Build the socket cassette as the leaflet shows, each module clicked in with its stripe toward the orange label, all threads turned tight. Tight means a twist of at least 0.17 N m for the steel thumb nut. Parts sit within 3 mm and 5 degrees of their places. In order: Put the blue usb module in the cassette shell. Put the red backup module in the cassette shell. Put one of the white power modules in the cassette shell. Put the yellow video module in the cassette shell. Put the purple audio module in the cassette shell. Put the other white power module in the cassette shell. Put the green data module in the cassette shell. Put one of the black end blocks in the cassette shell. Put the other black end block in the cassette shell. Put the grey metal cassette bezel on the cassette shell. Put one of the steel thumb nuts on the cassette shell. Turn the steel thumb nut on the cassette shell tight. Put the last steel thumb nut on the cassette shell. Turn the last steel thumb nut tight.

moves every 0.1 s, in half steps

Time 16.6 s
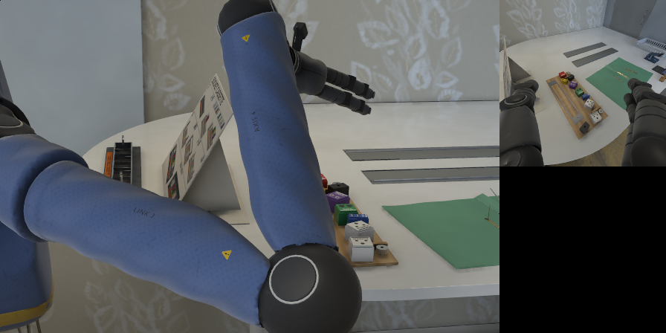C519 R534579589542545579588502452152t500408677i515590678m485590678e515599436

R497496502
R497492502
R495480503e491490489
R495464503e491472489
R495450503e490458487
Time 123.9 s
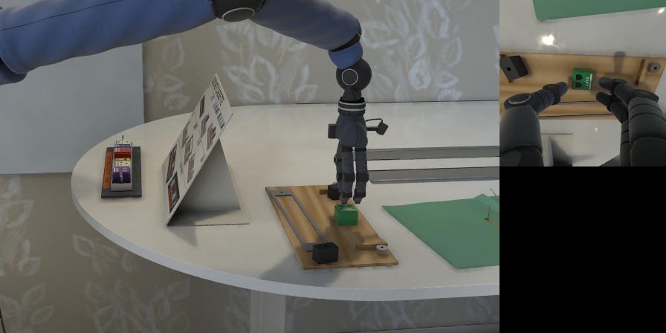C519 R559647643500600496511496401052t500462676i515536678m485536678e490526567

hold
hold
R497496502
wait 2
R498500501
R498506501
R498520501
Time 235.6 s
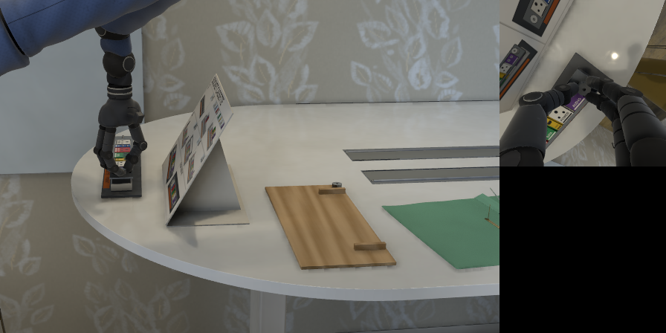C519 R424651689499600499418499442011t500482676i515514677m485516678e481512614

R496496500500598500500e512518486
R496496500500596500500
R494496501498592501500
R494496501498586501500e511516487
R494496501500576500500
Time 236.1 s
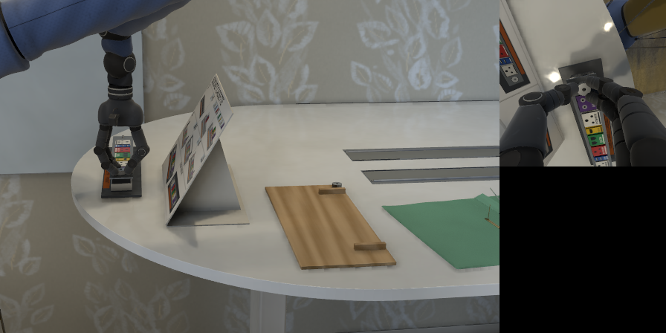C519 R424651688498600500403498523011t500482675i515514677m485516678e483517612

R494494501500566500500
R494494501500558500500e505506490
R494496501500556500500
R495496503500548500500i500483493
R495494503500532500500
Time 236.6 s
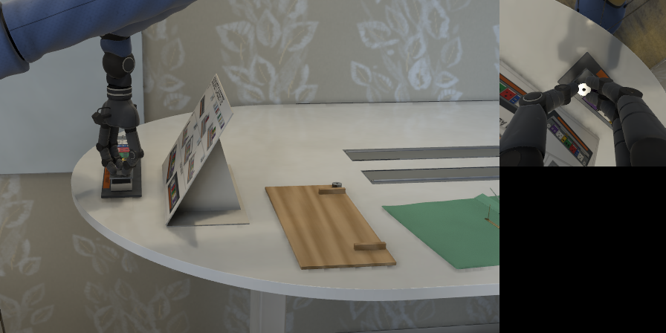C519 R424651688499600501425498566011t500482676i515514677m485516678e484519611

R495494503500522500500
R497498502500494500500
hold
R497498502500494500500
hold
hold
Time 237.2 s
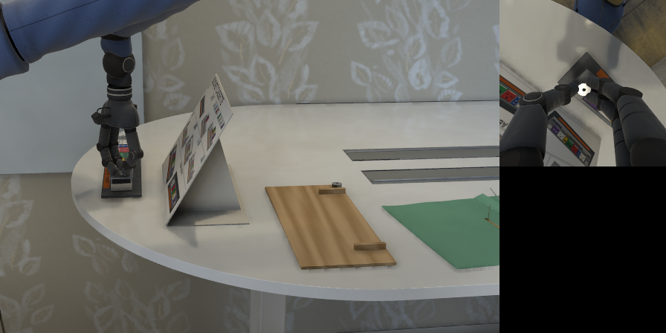C519 R424651688498600501425498566011t500482675i515514677m485516678e485520610

R497498502500508500500
R497498502500514500500
R497498502500510500500
hold
R497498502499502498500
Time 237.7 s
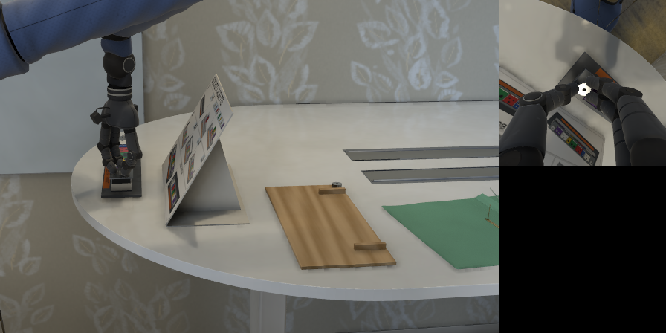C519 R424651688498600501429498570011t500482675i515514677m485516678e485520610

hold
hold
Rt500519492i500487495m500484494
Rt500507497i500496498m500495498
Rt500499500i500501500m500501500
Rt500498500i500502500m500502500
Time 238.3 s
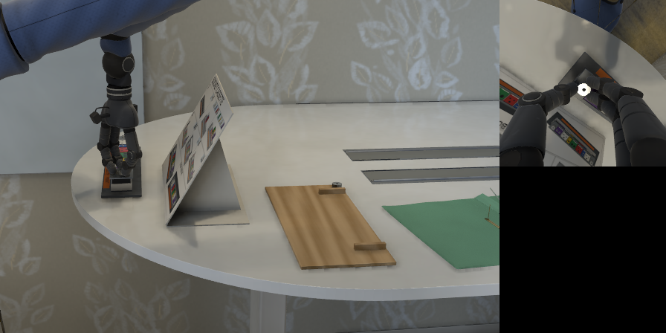C519 R424651688499600501429499570014t500480676i515515678m485518678e485520611

Rt500497500i500503500m500502500
Rt500497500i500504500m500503500
Rt500493500i500509500m500507500
Rt500493500i500510500m500508500
Rt500493501i500506500m500507500
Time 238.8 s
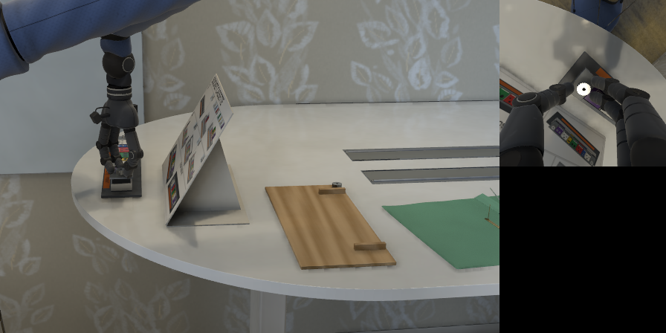C519 R424651688499600501429499571031t500472676i515525678m485525678e485520611

Rt500497501m500502500
Rt500501500i500499500
R496496500t500503500
R496494500
R498490501
R498482501
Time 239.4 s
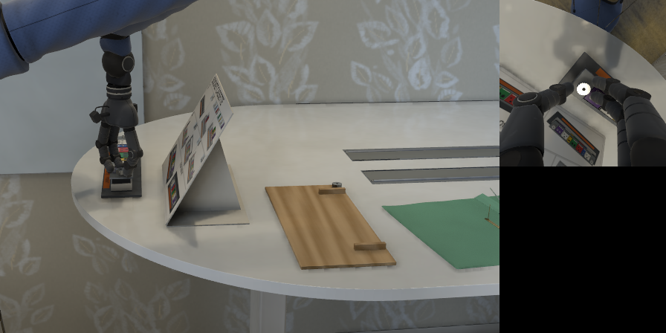C519 R424650688499600501429499571030t500473676i515525678m485526678e485519610

R500462500502500499500e495472477
R505438501505500497500e492458463
R524410502514498492500e489442432
R545392501521496485500e488434402
R561386501527494479500e486436387
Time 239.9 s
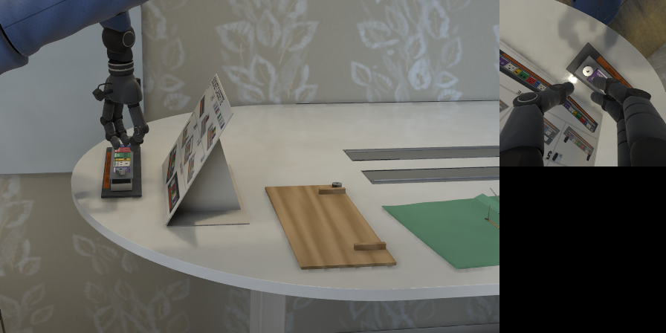C519 R430632688505599510428497569030t500473676i515525678m485526678e482506597

R571386502529492475500e483446382
R582388504524492474500e481456388
R586394507518492475500e479466400
R591396511511492479500e481474414
R595402510504492484500e483478426
